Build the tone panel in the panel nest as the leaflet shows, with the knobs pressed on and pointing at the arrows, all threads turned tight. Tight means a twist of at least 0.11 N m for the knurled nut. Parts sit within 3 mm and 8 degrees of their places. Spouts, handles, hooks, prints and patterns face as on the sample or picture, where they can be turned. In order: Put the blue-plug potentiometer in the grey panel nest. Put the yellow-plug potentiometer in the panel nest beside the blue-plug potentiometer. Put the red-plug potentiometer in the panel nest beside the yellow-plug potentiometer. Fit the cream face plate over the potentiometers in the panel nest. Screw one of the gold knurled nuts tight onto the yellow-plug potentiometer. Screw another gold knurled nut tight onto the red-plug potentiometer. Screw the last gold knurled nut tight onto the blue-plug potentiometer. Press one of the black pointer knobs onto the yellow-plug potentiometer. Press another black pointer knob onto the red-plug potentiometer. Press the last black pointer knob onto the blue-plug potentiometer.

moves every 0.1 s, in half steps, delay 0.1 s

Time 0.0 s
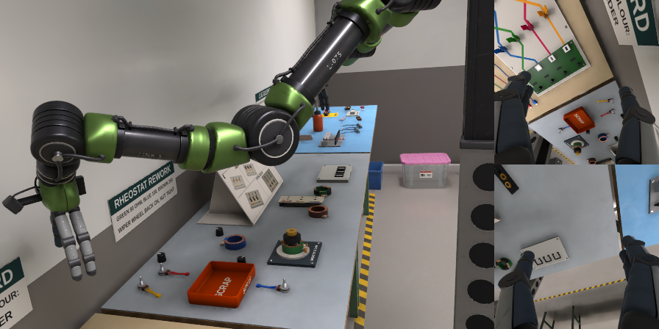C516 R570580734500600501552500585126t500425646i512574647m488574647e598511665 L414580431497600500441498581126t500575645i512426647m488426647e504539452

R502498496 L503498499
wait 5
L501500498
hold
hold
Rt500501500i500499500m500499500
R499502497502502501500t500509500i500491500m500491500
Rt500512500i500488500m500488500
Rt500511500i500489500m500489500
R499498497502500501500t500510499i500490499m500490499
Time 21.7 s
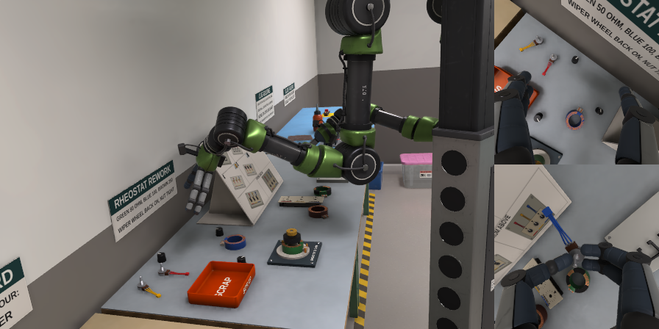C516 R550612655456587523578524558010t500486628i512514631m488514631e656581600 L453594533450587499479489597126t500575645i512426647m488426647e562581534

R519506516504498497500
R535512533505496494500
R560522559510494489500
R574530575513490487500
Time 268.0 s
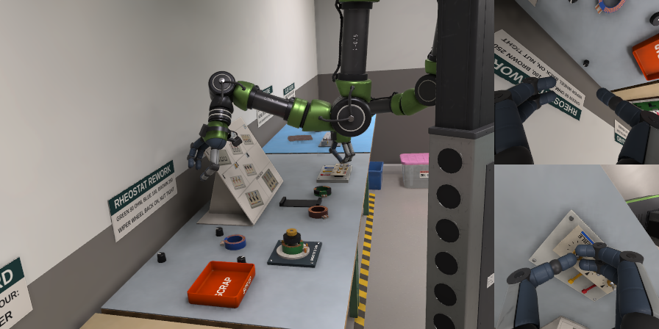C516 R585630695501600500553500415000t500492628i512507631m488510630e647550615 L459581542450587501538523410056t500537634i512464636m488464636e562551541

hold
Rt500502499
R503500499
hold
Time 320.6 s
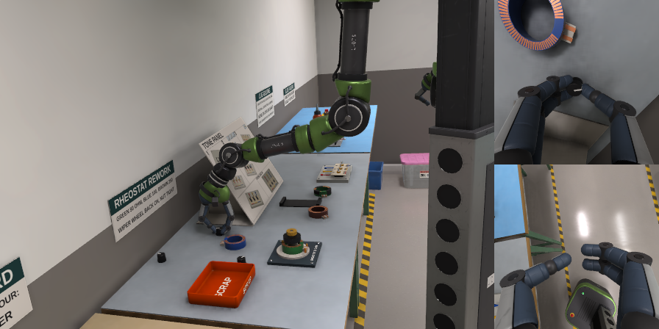C516 R681581710513586549593507464013t500484630i512514631m488514630e651551602 L466634566500600500400500500009t500513643i512486646m488488646e562551541

L508448493501498503500
L521416493503494508500
L537390494504490515500
L553374506505486521500
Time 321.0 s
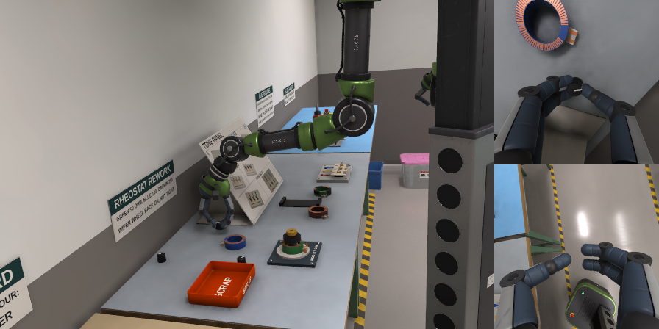C516 R681581710513586549593507464013t500484630i512514631m488514630e651551602 L467627565498600500400498499009t500513643i512486646m488488646e566551540

L561370522507484526500
L563380552511482528500
L563398579515484528500
L562428608520490526500
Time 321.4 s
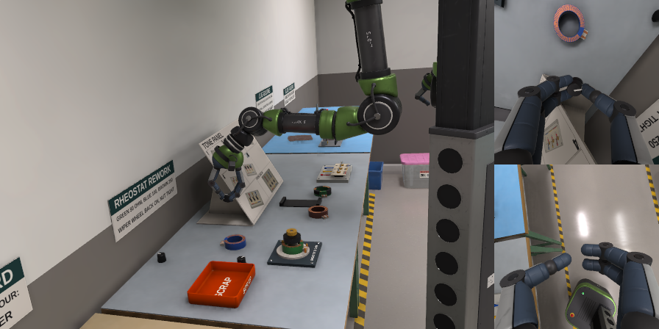C516 R681581710513586549593507464013t500484630i512514631m488514630e651551602 L476605568484599503402484490009t500513643i512486646m488488646e581550534

L564458622526500524500
L576490621527512522500
L593512610527524518500
L612528593521538513500
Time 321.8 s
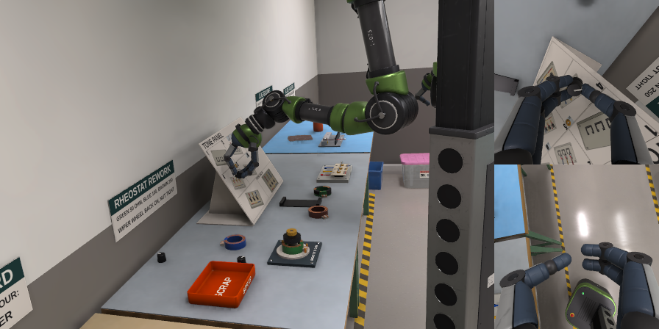C516 R681581710513586549593507464013t500484630i512514631m488514630e651551602 L486596588469594515406471485009t500513643i512486646m488488646e583548524

L623532576517546506500
L622532560512550504500
L613528546509546505500t500482492i500517492m500518492
L591524533508536506500
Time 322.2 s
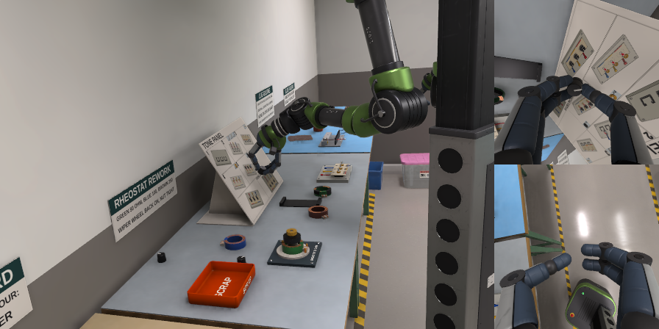C516 R681581710513586549593507464013t500484630i512514631m488514630e651551602 L508601604469589533407465507009t500513643i512486646m488488646e582544509

L565518522508526506500
L537512512505516503500
hold
hold
